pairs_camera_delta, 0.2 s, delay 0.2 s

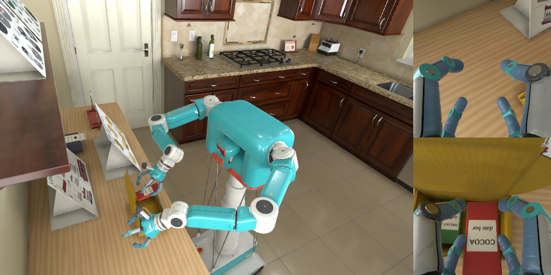R -283 234 1223, -63 76 16, 10 -12 99, 63, tips 0 -36 123, 36 0 123, 0 40 123, -40 0 123. L -274 357 990, -84 43 35, -33 -89 30, 66, tips 0 40 123, 40 0 123, 0 -40 123, -39 0 123. Base. Camera 1029, 9 -83 -55

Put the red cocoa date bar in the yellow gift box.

R: position x=-22 y=+52 z=+16 rotation rx=+0.2 ry=+3.0 rz=+0.9 grip=-15 thumb thumb_x=+0 thumb_y=-1 thumb_z=-1 index index_x=+0 index_y=+0 index_z=+0 middle middle_x=+0 middle_y=-38 middle_z=-15 ring ring_x=+38 ring_y=+0 ring_z=-15 | L: position x=+0 y=+0 z=+0 thumb thumb_x=+0 thumb_y=+0 thumb_z=+0 index index_x=+0 index_y=+0 index_z=+0 middle middle_x=+0 middle_y=+0 middle_z=+0 ring ring_x=+0 ring_y=+0 ring_z=+0 | base forward=+0 left=+0 turn_left=+0.0
